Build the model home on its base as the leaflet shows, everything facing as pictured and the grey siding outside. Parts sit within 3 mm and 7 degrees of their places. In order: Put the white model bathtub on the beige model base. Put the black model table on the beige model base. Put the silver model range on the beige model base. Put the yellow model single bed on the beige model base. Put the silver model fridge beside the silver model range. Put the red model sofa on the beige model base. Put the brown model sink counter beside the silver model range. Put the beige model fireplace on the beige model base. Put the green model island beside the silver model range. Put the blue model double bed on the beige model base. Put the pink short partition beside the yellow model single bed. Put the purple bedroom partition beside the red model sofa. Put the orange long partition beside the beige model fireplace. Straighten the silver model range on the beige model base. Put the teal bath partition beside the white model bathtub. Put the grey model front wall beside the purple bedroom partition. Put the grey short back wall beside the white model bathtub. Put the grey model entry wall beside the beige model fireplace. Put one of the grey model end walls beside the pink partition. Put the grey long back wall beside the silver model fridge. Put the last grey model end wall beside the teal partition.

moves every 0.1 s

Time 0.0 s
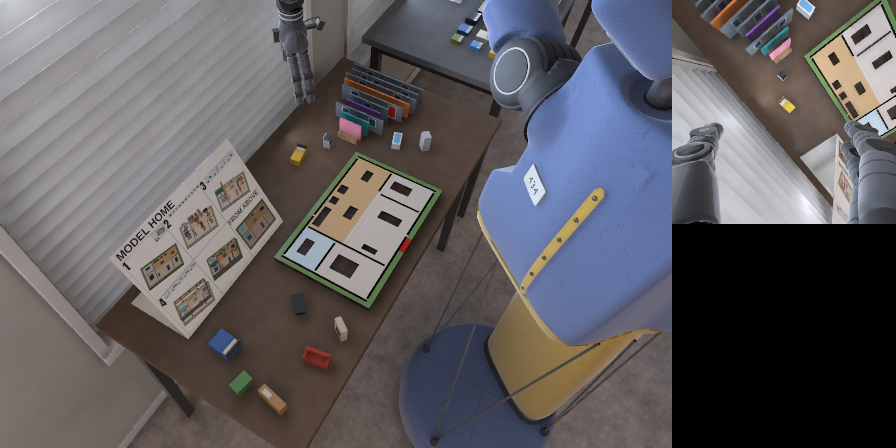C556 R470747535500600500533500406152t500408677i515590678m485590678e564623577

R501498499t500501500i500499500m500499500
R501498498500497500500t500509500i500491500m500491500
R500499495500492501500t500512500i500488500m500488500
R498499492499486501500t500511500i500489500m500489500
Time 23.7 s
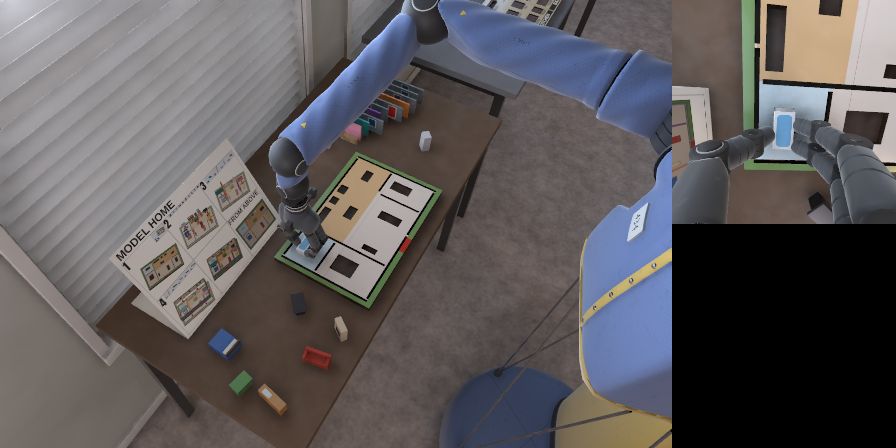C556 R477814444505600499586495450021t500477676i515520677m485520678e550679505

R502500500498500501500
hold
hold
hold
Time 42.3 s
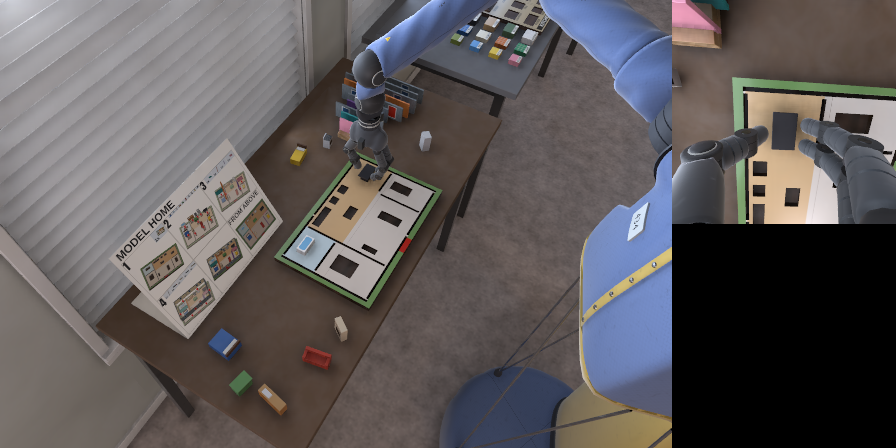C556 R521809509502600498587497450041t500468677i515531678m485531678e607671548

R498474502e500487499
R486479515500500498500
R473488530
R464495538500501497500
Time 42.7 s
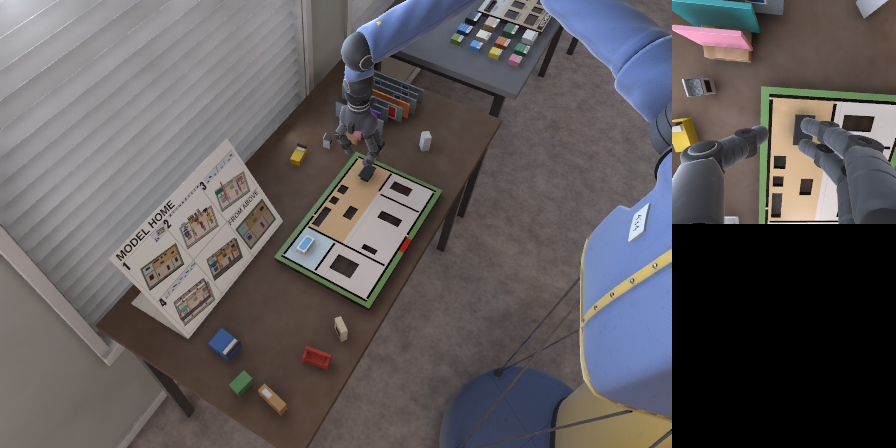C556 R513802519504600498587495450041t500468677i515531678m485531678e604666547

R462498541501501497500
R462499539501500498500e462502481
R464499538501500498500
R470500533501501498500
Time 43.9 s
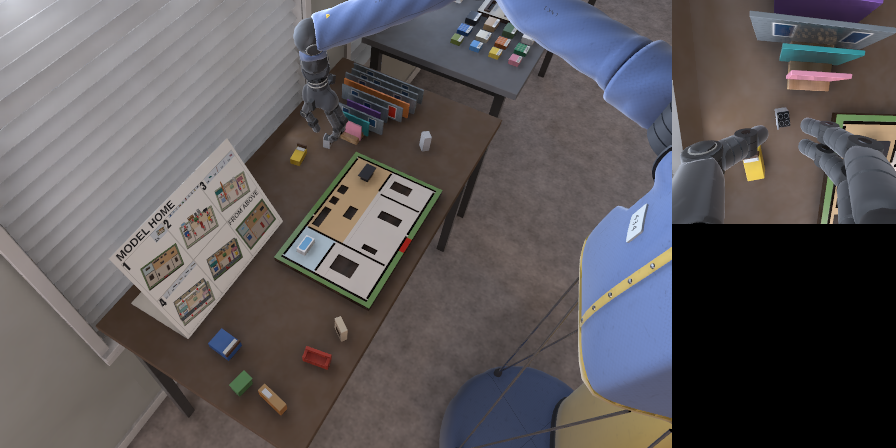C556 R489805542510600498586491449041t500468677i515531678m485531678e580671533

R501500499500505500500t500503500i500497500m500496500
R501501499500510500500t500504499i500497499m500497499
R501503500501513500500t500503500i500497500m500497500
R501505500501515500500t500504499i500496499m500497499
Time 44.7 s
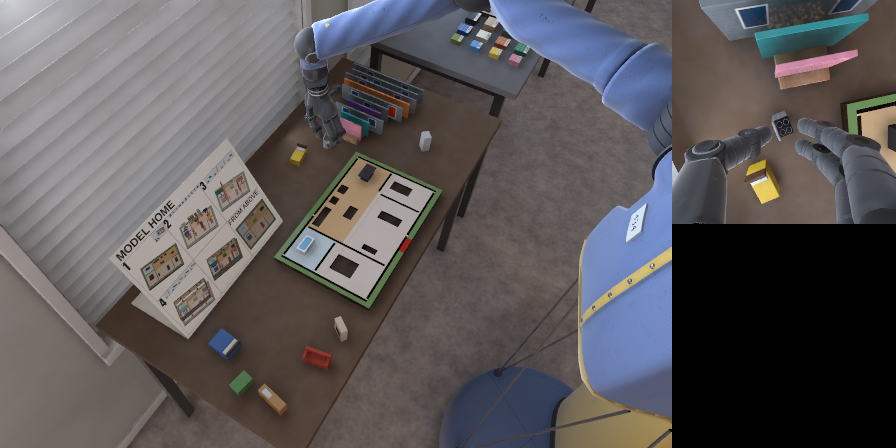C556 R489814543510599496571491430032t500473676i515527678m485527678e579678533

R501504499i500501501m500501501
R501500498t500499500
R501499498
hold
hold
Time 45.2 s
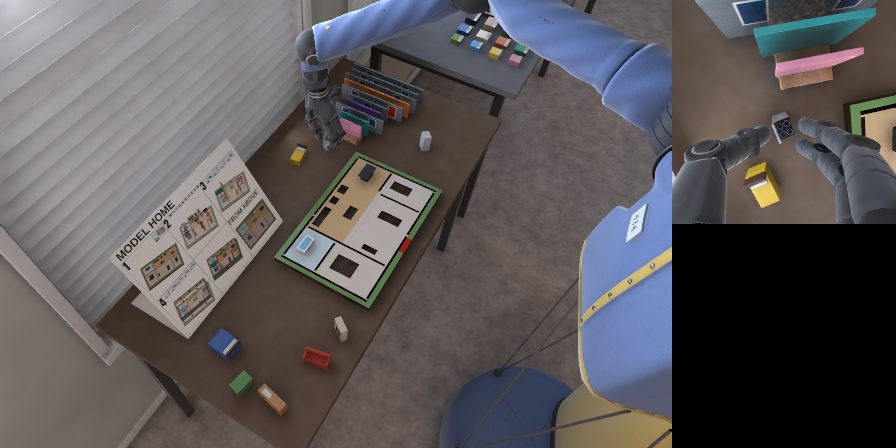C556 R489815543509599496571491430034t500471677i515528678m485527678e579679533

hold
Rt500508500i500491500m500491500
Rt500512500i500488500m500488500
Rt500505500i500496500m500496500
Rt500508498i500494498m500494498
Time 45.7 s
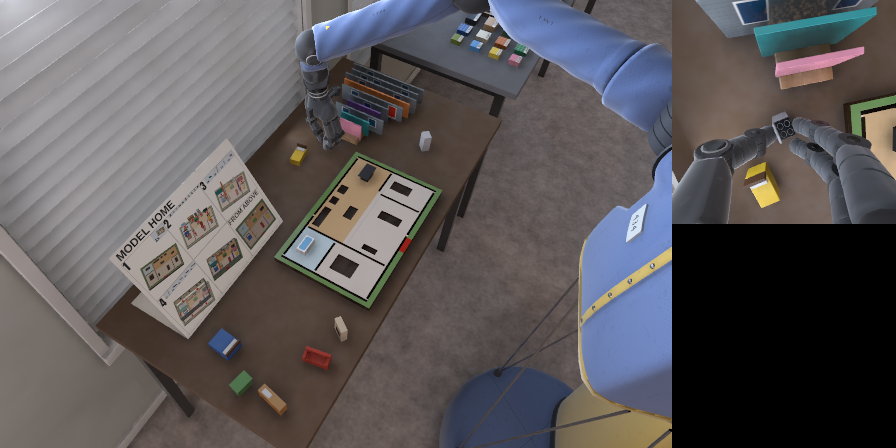C556 R489815543509599496571491430018t500479677i515520678m485519678e579679533

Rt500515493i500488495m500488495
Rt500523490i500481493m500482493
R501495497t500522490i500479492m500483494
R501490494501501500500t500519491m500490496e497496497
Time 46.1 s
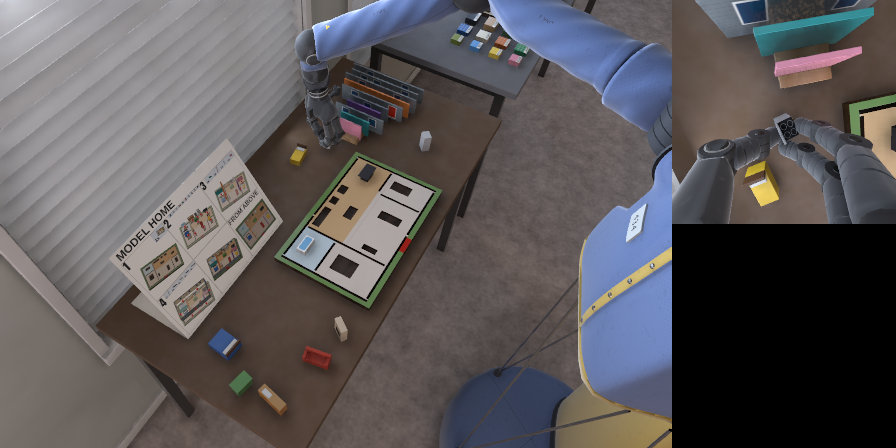C556 R489815542509600497571491430003t500486674i515521678m485502672e579679533

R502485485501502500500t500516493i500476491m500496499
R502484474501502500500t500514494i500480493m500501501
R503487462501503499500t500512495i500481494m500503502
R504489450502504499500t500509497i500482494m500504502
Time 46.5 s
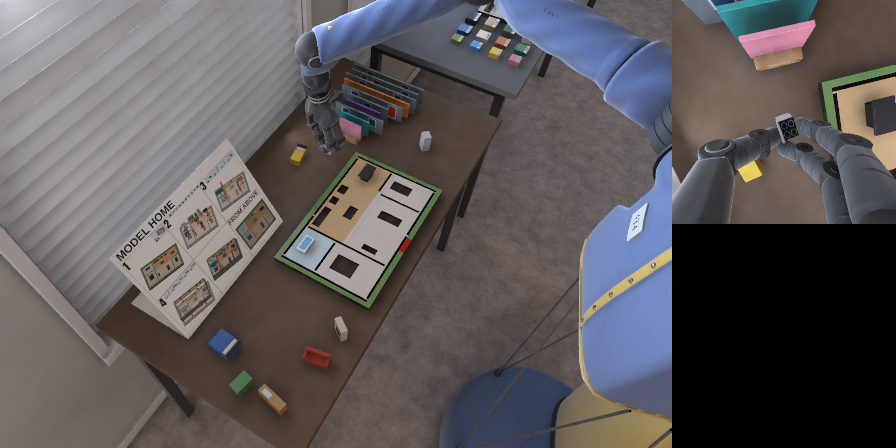C556 R490809529510600498567492427003t500486674i515522679m485502673e581675534

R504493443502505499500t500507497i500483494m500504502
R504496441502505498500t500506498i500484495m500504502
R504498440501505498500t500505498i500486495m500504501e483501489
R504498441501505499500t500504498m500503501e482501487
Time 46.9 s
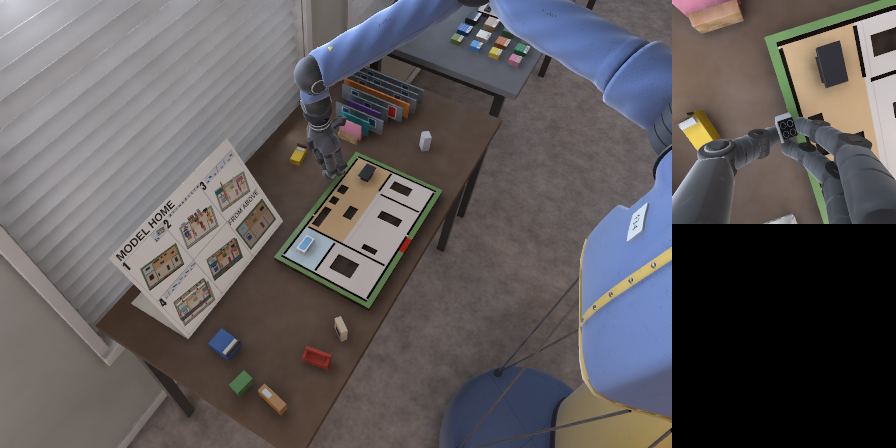C556 R492808503511599501561494421007t500485675i515521679m485507674e577674532

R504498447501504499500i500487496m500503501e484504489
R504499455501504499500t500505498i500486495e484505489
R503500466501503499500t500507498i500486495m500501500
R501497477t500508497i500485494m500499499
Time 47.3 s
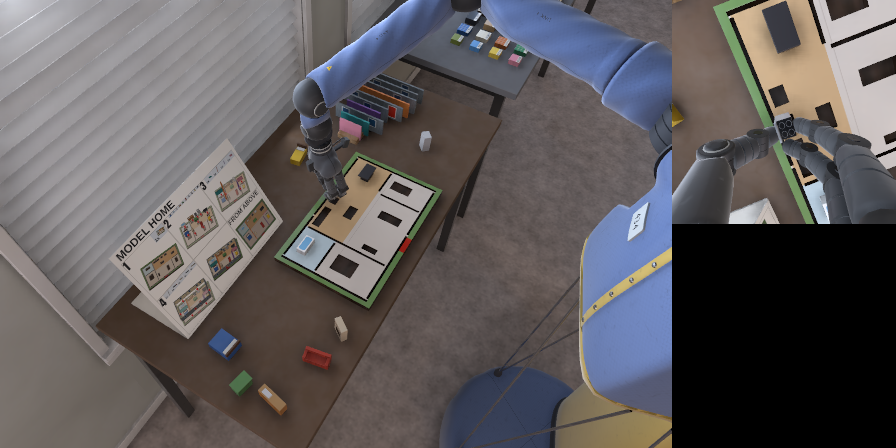C556 R494808486512599503557495418009t500483676i515520679m485509675e572674527

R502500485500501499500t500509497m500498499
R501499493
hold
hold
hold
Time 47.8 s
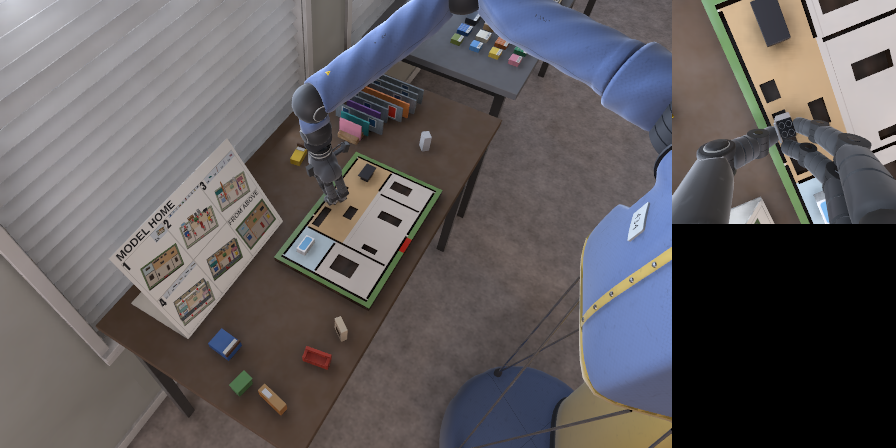C556 R494808483513599503557495418007t500484676i515520678m485507674e570675526

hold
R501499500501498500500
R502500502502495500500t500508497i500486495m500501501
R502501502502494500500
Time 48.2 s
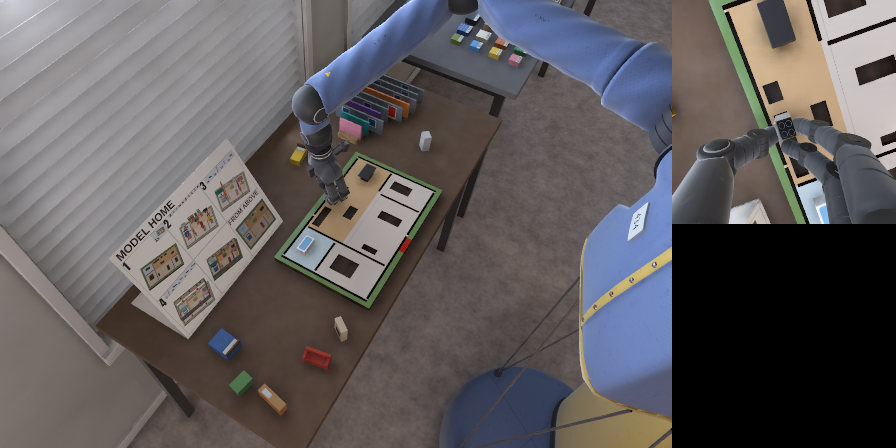C556 R495809484512599505561496420008t500484676i515520678m485508675e570675526

R502502501
R501502499501499500500
R500503498t500507498
R499503497
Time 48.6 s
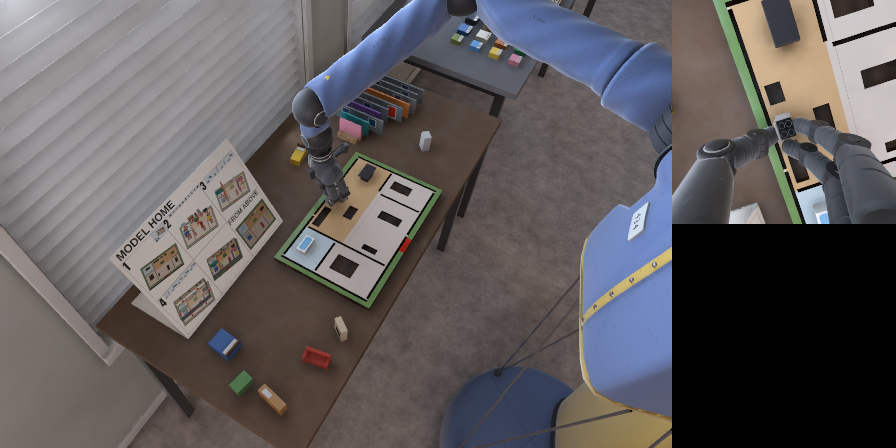C556 R495811484513599506562497422008t500483676i515519678m485508675e569675525

R499502497499500501500
R499502497498500502500i500487495
R501502500496500503500t500507498i500488496m500501501
R503501502494500503500t500506498i500489496
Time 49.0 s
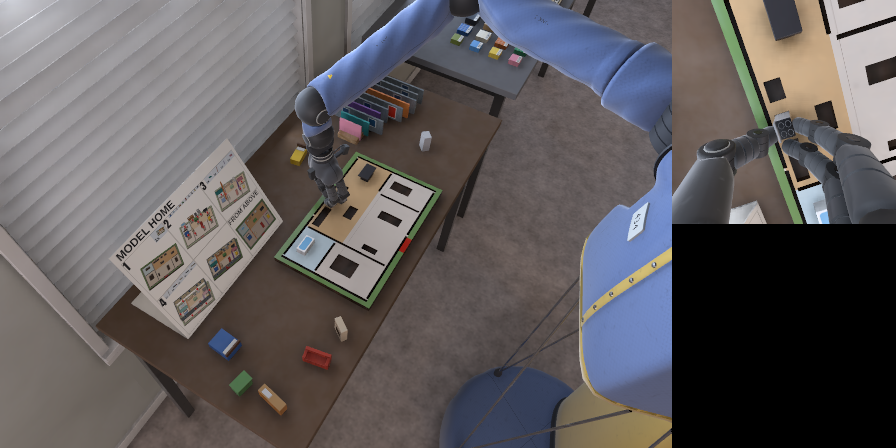C556 R494812484510600502562495422009t500483677i515519678m485509676e571677527

R503501502
R502501500498500501500t500505498i500490496m500501500
Rm500501500
Rt500504499i500490497m500502500
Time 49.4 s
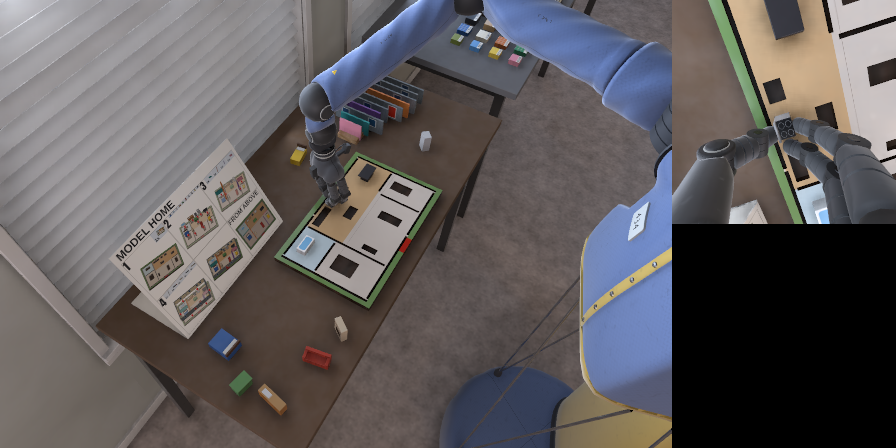C556 R494812485508600499562494422010t500483676i515519678m485510676e574678529

Rt500505498i500489496m500501500
Rt500506498i500488496m500499500
Rt500504499i500492498m500499500
R501499499t500501500i500498500
Rt500499500i500501500m500502500
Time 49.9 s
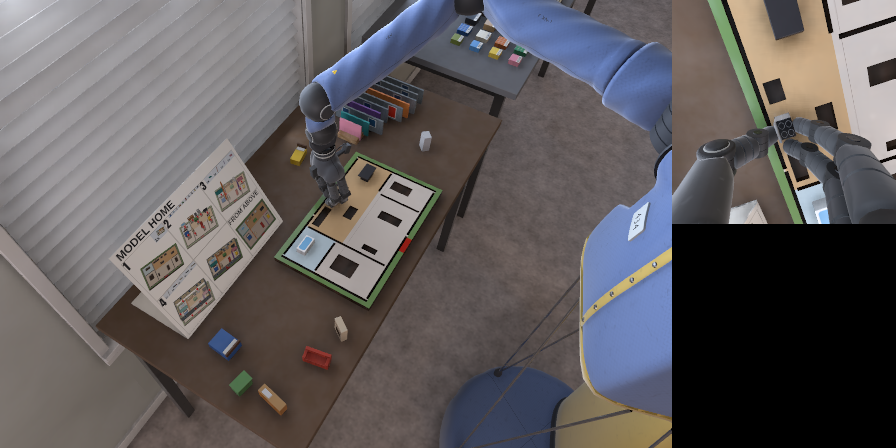C556 R495812485508600498562493422010t500482677i515520679m485510676e574678529

Rt500497500i500502500m500503500
Rt500496500i500503499m500505500
Rt500494500i500505500m500508501
Rt500487500i500513499m500517501
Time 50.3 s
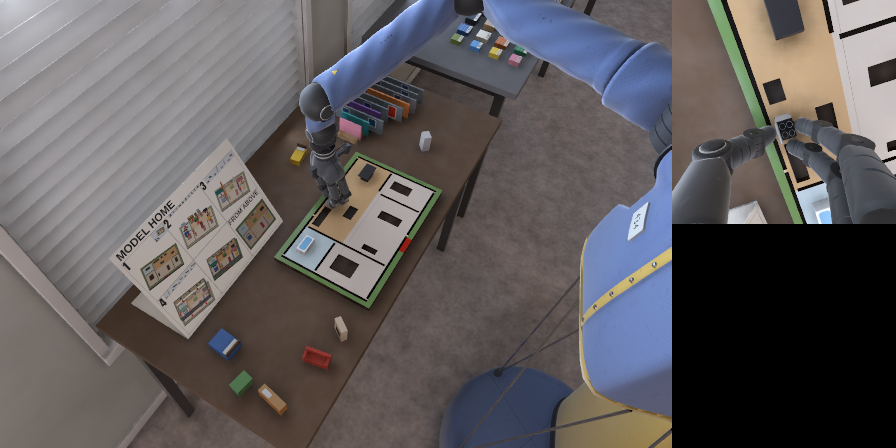C556 R495813485508600498562493422021t500477677i515524678m485516677e574678529

Rt500487500i500510500m500517502
R501497499m500514501
hold
R501496498
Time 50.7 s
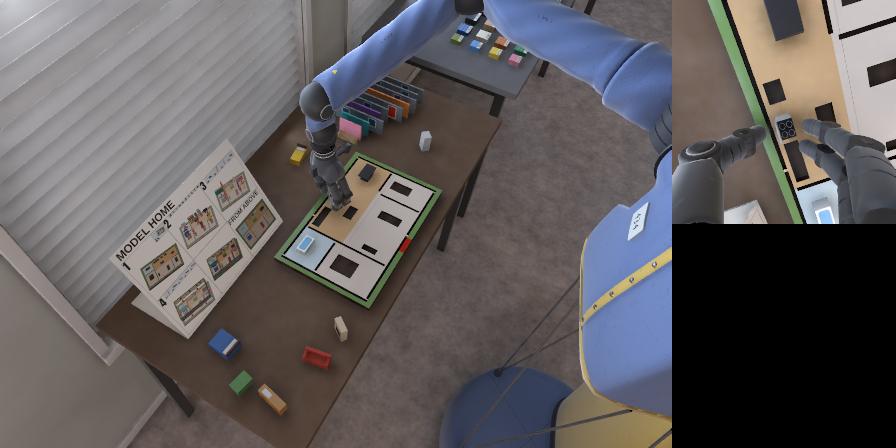C556 R495812485508600498562493422044t500466677i515533678m485532678e575678530

R500492498
R500486499
R500478500
R498474505500498500500
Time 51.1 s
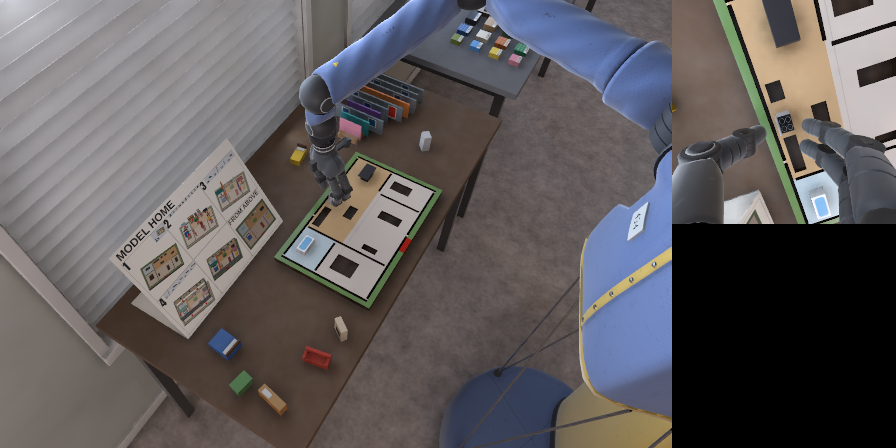C556 R494805485508600498563494422045t500465677i515533678m485533678e576675530

R490476519500493501500e501486500
R483483534500489501500e499486500
R478490543500486501500
R477496546500485502500
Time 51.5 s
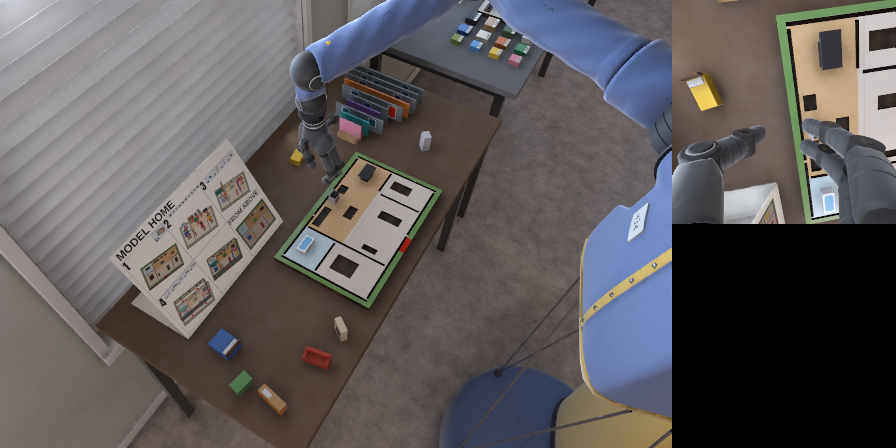C556 R486800501507600499576494435045t500465677i515533678m485533678e576669530

R476498547500484502500
R477498547500484502500
R477499545500484502500
R479503543500486502500
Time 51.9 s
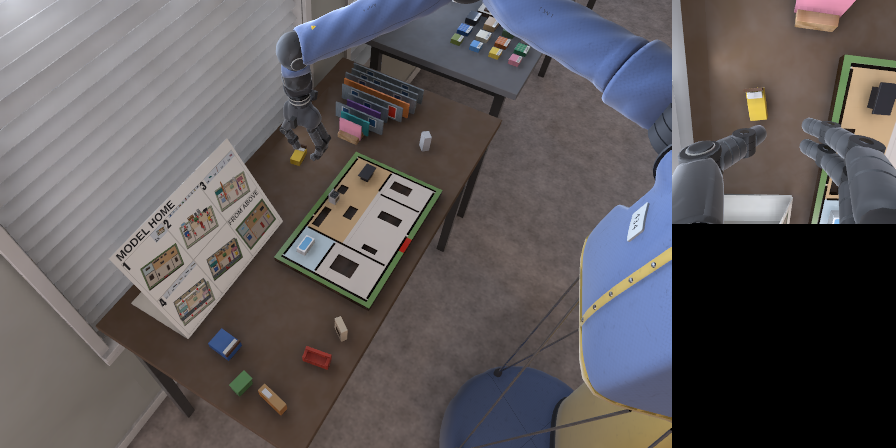C556 R475800522505600498589495455045t500465677i515533678m485533678e572669527

R482507534500489502500
R488511525501492502500
R495513512501495502500e490510492
R499512503501498501500
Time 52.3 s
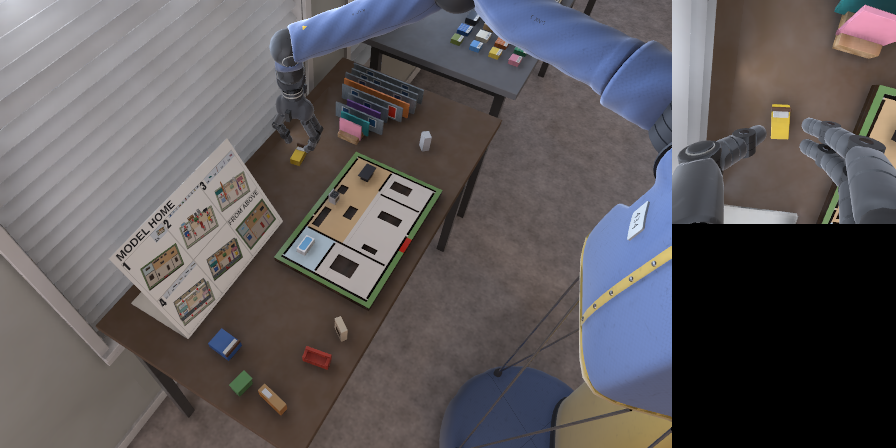C556 R470806531504600498594496465045t500465677i515533678m485533678e567672523

R501505499
hold
R501499498
R501499499
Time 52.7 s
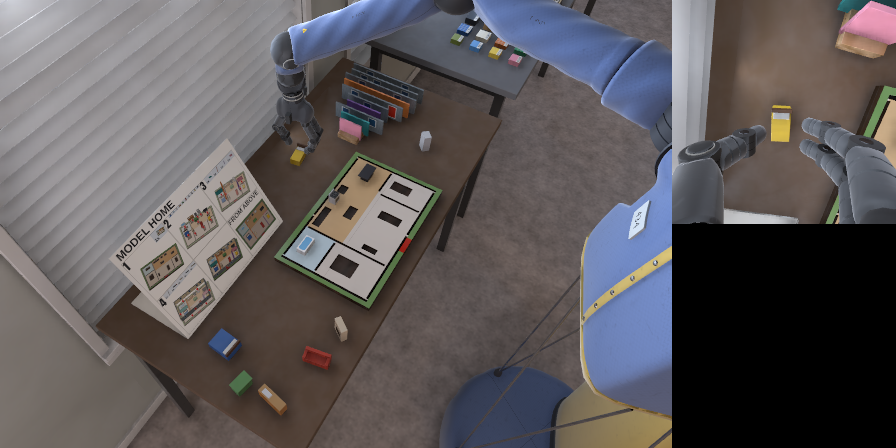C556 R469807531503600499594496465045t500465677i515533678m485533678e566673523

hold
hold
R499504498
R498510498
R499515498500499500500
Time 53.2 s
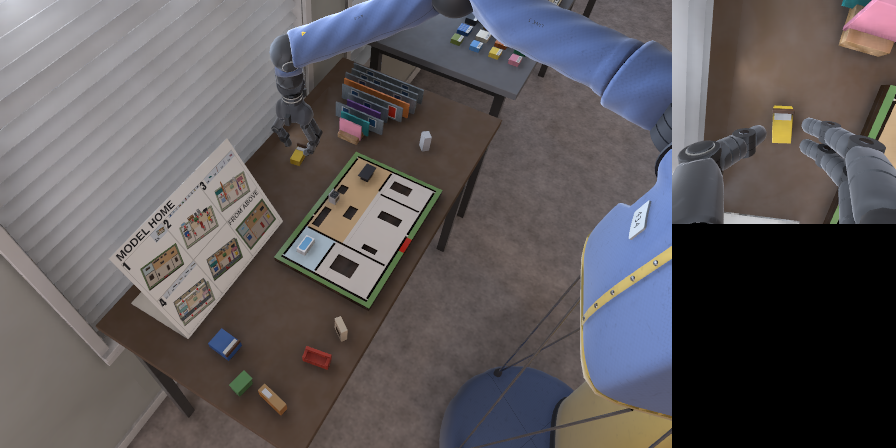C556 R469810531503600499594496465045t500465677i515533678m485533678e565675522

R500517498
R501514499
R501510499
R501504499
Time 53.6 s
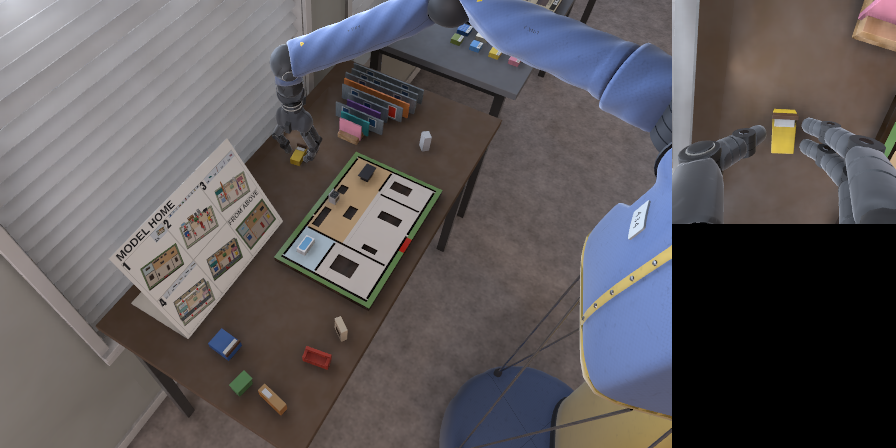C556 R468817531504600499594496466045t500465677i515533678m485533678e564680520

hold
hold
hold
hold
Rt500505500i500495500m500495500
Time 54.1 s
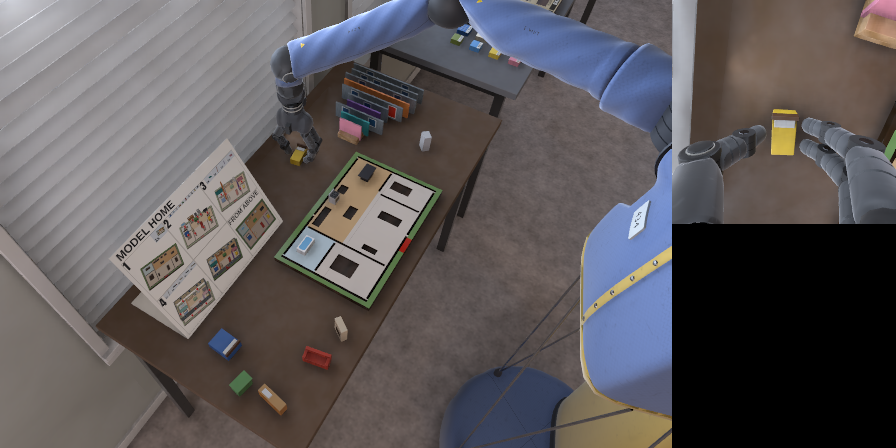C556 R468817531503600499594496466045t500465677i515533678m485533678e564680520

hold
Rt500505500i500495500
Rt500505500i500495500m500496500
Rt500505500i500495500m500496500
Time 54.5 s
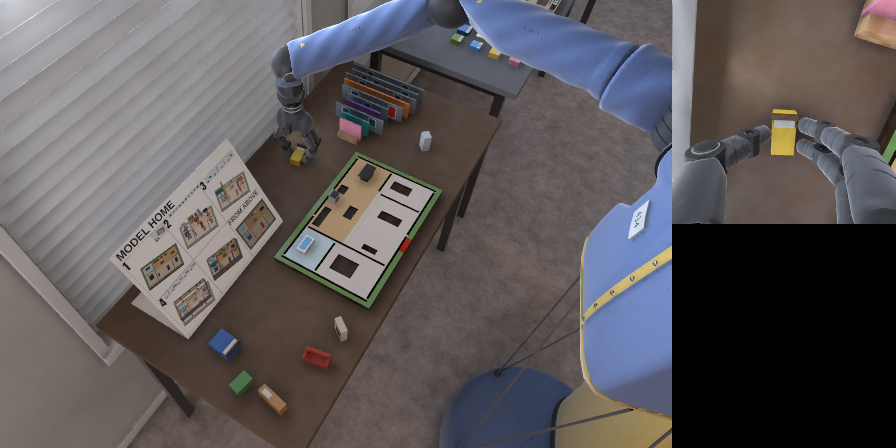C556 R468817531503600499594496466032t500472677i515527678m485527678e564680520

Rt500505500i500495500m500496500
Rt500501500i500498500m500496500
Rt500505498i500496498m500497499
Rt500516494i500488495m500489496
Rt500526489i500480492m500482493
